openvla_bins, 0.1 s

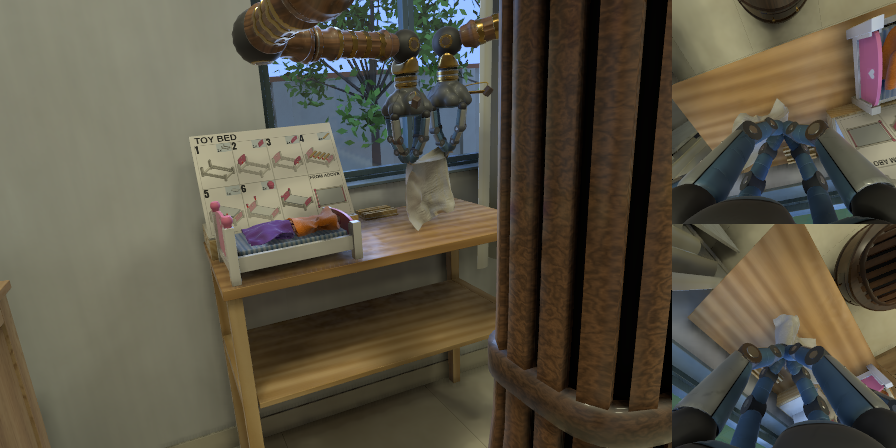R 331 -232 1335, 8 96 27, -88 20 -44, 4, tips 0 -9 179, 8 2 179, 1 14 180, -10 -1 179. L 198 -184 1241, 8 96 26, -66 25 -71, 0, tips 0 8 179, 10 -2 180, 1 -12 180, -12 1 180. Base. Camera 1144, -8 -96 -26

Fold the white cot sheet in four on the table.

131 123 119 128 132 129 0 128 128 128 128 128 128 128 128 128 128 128 128 126 122 124 129 135 130 0 128 128 128 128 128 128 128 128 128 128 128 128 128 128 128
